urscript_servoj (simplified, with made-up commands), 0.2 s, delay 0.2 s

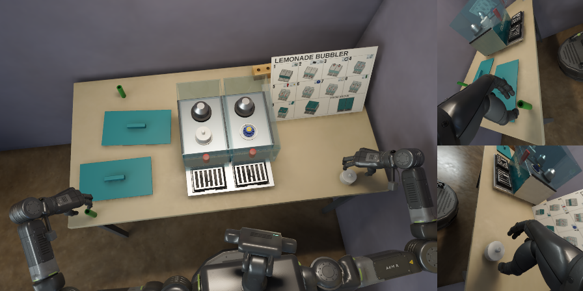R joints 91 90 -65 90 118 -82 -59, 445 -480 104, -3 -6 -100, 50 86 -7, 66, tips 15 6 125, 24 87 126, 7 87 126, -10 40 66, -22 39 60. L joints 122 92 -91 78 119 -94 -69, 414 553 128, -3 5 -100, -50 86 6, 30, tips 15 -25 125, 24 -70 125, 7 -70 125, -10 -40 66, -22 -39 60. Torso joints 112. Base. Camera 128 99 1343, 36 -5 -93, -12 -99 1
right: servoj([1.5932, 1.5622, -1.1337, 1.5769, 2.0619, -1.4356, -1.0213])
right: rq_move(80)
right: set_thumb([0.015, 0.006, 0.125])
right: set_index([0.024, 0.087, 0.126])
right: set_middle([0.007, 0.087, 0.126])
right: set_ring([-0.010, 0.040, 0.066])
right: set_little([-0.022, 0.039, 0.060])
left: servoj([2.1326, 1.5978, -1.5842, 1.3628, 2.0734, -1.6330, -1.1973])
left: rq_move(175)
left: set_thumb([0.015, -0.025, 0.125])
left: set_index([0.024, -0.070, 0.125])
left: set_middle([0.007, -0.070, 0.125])
left: set_ring([-0.010, -0.040, 0.066])
left: set_little([-0.022, -0.039, 0.060])
set_torso([0.112])
set_base([0.000, 0.000, 0.0000])

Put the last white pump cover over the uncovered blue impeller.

right: servoj([1.5746, 1.5731, -1.1470, 1.5876, 2.0684, -1.4076, -1.0359])
right: rq_move(79)
right: set_thumb([0.015, 0.006, 0.124])
right: set_index([0.024, 0.088, 0.126])
right: set_ring([-0.010, 0.040, 0.065])
right: set_little([-0.021, 0.039, 0.059])
left: servoj([2.1204, 1.6069, -1.5921, 1.3726, 2.0771, -1.6159, -1.2062])
left: set_little([-0.021, -0.039, 0.060])
